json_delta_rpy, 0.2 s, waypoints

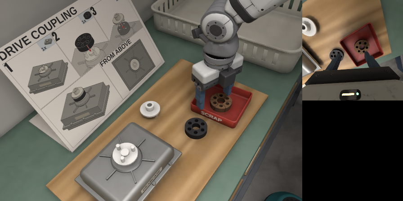R 467 65 918, 0 -1 -100, -36 -93 1, 74. Camera 253 501 1442, 48 -47 -74, -77 -63 -9

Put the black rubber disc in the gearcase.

{"arm": {"position": {"x": 2.3, "y": 20.3, "z": -0.3}, "rotation": {"roll": 0.5, "pitch": 0.1, "yaw": -10.0}}}
